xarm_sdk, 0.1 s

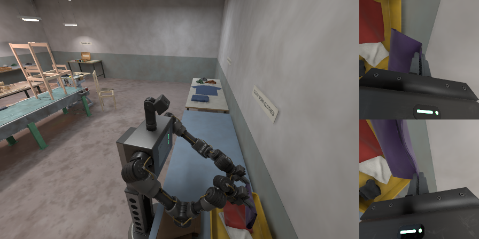R 671 -160 385, 80 0 -59, 59 0 80, 3. L 671 -11 385, 80 1 -59, 59 1 80, 3. Base. Camera 404 -705 1180, -21 84 -50, 97 25 2
right.set_servo_cartesian([671.5, -159.6, 384.7, 126.4, 0.1, 89.9])
right.set_gripper_position(26)
left.set_servo_cartesian([670.6, -11.1, 385.2, 126.4, 0.1, 90.7])
left.set_gripper_position(25)
base.move(0.0, 0.0, 0.0)

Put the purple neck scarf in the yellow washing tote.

right.set_servo_cartesian([669.7, -161.3, 386.1, 126.3, 0.1, 90.0])
right.set_gripper_position(1)
left.set_servo_cartesian([668.3, -12.6, 386.6, 126.3, 0.0, 90.8])
left.set_gripper_position(0)
base.move(4.1, 0.0, 0.8)
